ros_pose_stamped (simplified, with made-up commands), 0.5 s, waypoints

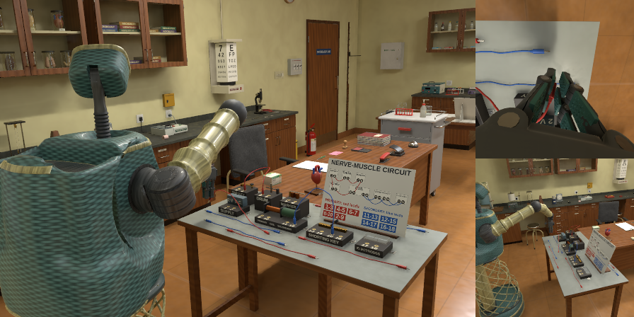R 852 124 126, -3 3 -100, 51 86 1, 11. Base. Camera -900 -942 817, 87 44 -24, 44 -90 -4
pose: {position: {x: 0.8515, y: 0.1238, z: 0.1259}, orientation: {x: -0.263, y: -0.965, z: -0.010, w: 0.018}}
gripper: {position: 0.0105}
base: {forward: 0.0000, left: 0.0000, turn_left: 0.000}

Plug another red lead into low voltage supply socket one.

pose: {position: {x: 0.9151, y: 0.0866, z: 0.1166}, orientation: {x: -0.216, y: -0.933, z: 0.060, w: -0.281}}
gripper: {position: 0.0000}
